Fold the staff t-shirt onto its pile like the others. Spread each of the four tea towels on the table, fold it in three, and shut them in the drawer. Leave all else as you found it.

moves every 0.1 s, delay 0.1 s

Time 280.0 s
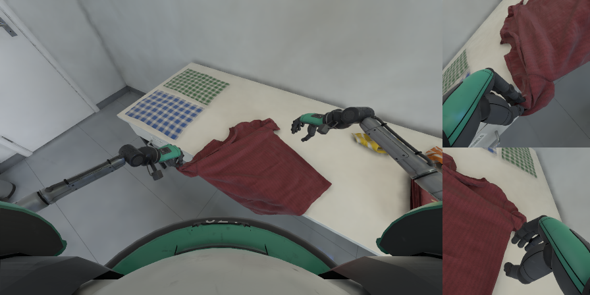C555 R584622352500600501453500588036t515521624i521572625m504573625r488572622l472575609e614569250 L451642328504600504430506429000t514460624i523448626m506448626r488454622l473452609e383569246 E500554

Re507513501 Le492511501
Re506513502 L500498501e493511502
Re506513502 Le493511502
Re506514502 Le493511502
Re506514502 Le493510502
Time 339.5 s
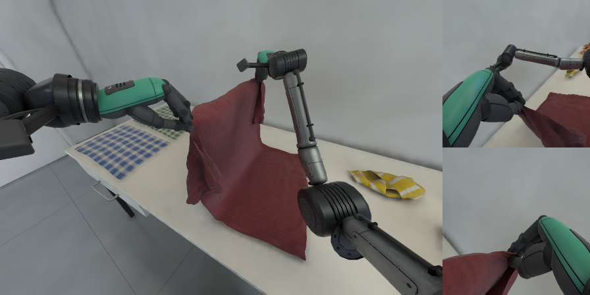C539 R533537399499576565499435576000t514534623i521547625m503547625r488547622l472549609e554570288 L480537312552580531431561460000t514453623i523449625m504449626r488453622l473451609e385568253 E500532

R499510501497499500500e508500500 L499510501499502503500
R498521503495497499500e517499500 L500521502498505505500
R497530505493496499500e523498500 L499530503497507508500
R497538506491495499500e524497499 L498537505496508510500
R496542506490495500500e523495500 L498541505496509511500
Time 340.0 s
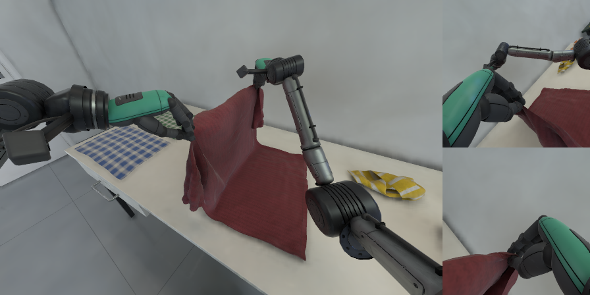C539 R531547400497581558495442581000t514535623i521547625m503547625r488547622l472549609e562570288 L480547313547585524424553463000t514453623i523449625m504449626r488453622l473451609e386569252 E500532

R496543507490494499500e517494500 L498543505496509511500t505470483
R496542507490494499500e508496501 L498542505495509511500
R496538506490495499500 L498539505496509510500
R496535505491496500500e500497502 L499535504496508509500
R497525504494496500500e503495502 L499526503497505507500
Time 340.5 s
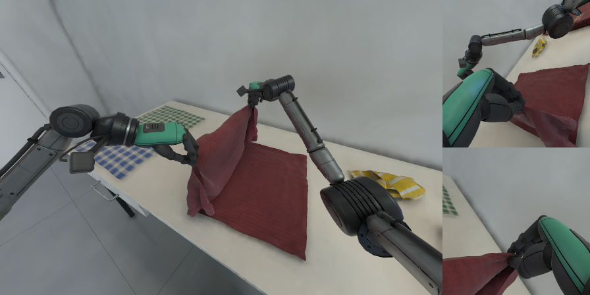C539 R529568402494590543486457589000t514535623i521547625m503547625r488547622l472549609e566567288 L478568315534594511410535473000t514452623i523448625m504449627r488453622l473451609e388572254 E500532

R499516502496498500500e504495501 L499516502498503505500
R499506500e502497501
R500502499
L500500499
hold
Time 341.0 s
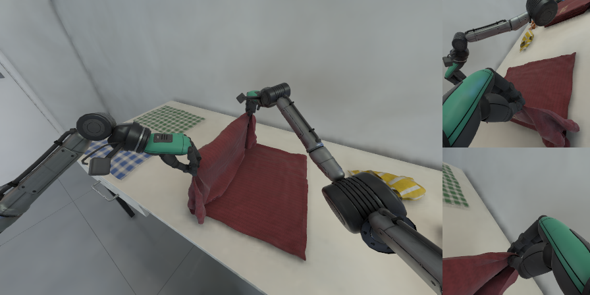C539 R528574403493592538484461591000t514535623i521547625m503547625r488547622l472549609e567566289 L478574316528596507407529476000t514452623i523448625m504448627r488453622l473451609e389572256 E500532

B500501500
L500499500 B504507500
B511519499
B520533498
B526544498
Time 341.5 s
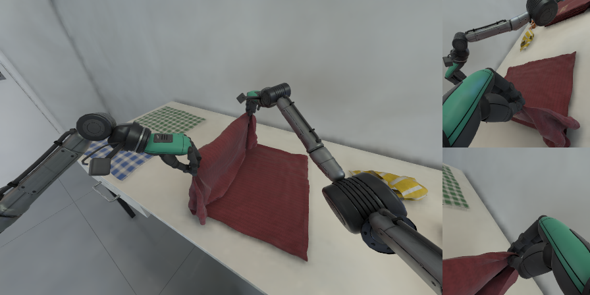C539 R528574403492592539485461591000t514535623i521547625m503547625r488547622l472549609e563567291 L478574316528596508407529476000t514452623i523448625m504448627r488453622l473451609e385572258 E500532

B529549498
B527548498
B523541498
B516528499
B508513499
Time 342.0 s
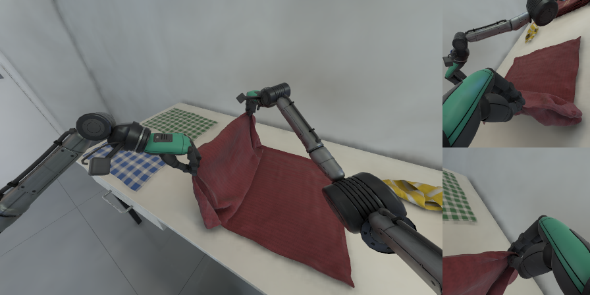C539 R529574403493592538484461591000t514535623i521547625m503547625r488547622l472549609e567566288 L478574316529595507408530476000t514452623i523448625m504448627r488453622l473451609e390572256 E500532

hold
hold
hold
R498500500500499500500
hold
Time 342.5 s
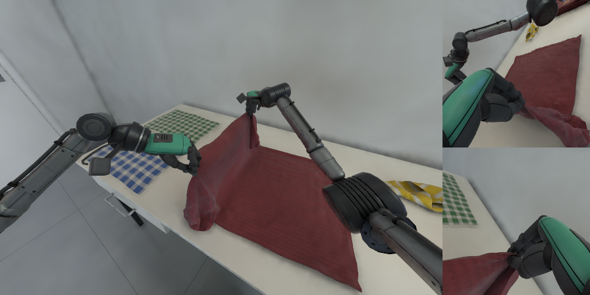C539 R528574403493592538484461591000t514535623i521547625m503547625r488547622l472549609e566566289 L478574316528596507407529476000t514452623i523448625m504448627r488453622l473451609e389572256 E500532

hold
hold
hold
hold
R500499500
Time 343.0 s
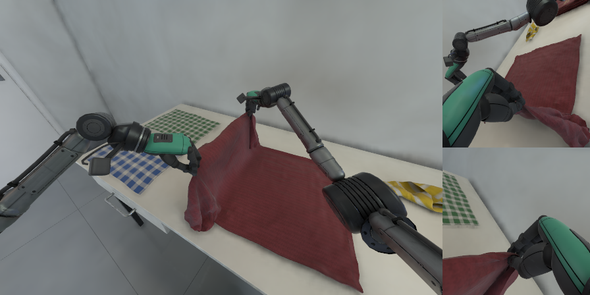C539 R528574403492592538484461591000t514535623i521547625m503547625r488547622l472549609e567566288 L478574316528596507407529476000t514452623i523448625m504448627r488453622l473451609e389572256 E500532

hold
R500500500
hold
hold
hold
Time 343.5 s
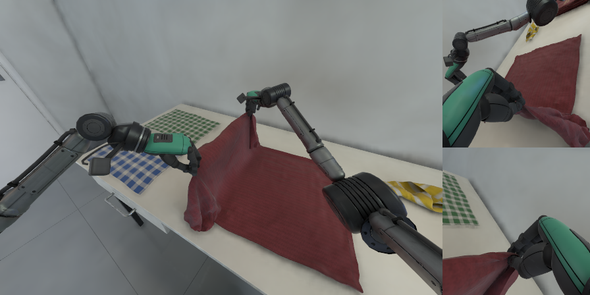C539 R528574403493592538484461591000t514535623i521547625m503547625r488547622l472549609e567566288 L478574316528596507407529476000t514452623i523448625m504448627r488453622l473451609e389572255 E500532

hold
hold
hold
hold
hold
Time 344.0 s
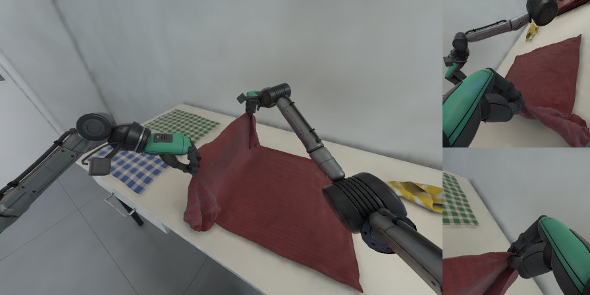C539 R528574403493592538484461591000t514535623i521547625m503547625r488547622l472549609e567566288 L478574316528596507407529476000t514452623i523448625m504448627r488453622l473451609e389572255 E500532

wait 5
R500503500 L500503500500501501500
R500507500499500500500 L500507500500502502500
R500515500498499500500 L501514500500503503500
R500522501498498499500 L502521500499504504500
R500528501497498499500 L502527500499506506500
R500530501497498499500 L501529501499506507500
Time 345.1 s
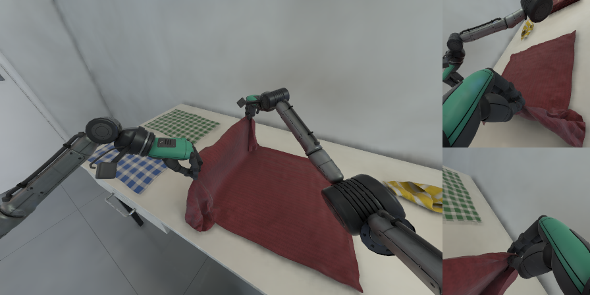C539 R528582403493593536482464591000t514535623i521547625m503547625r488547622l472549609e566568288 L478581316524597505405525480000t514452623i523448625m504448627r488453622l473451609e391574256 E500532

R499531501497498499500 L502529500499507507500
R499531501497498499500 L502529500499506506500
R500528501497498500500 L502527500499506506500
R501525501497499500500 L501525500500505505500
R501519500498499499500 L501518500500504504500
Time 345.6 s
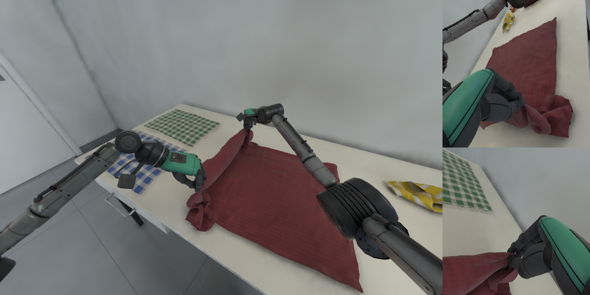C539 R528596403493595531478469592000t514535623i521547625m503547625r488547622l472549609e564570287 L479595316514599501402514490000t513450622i522450625m503448627r488453622l473451609e394576258 E500532

R500512500 L500511500500503503500
L500504500
R499501500
hold
hold
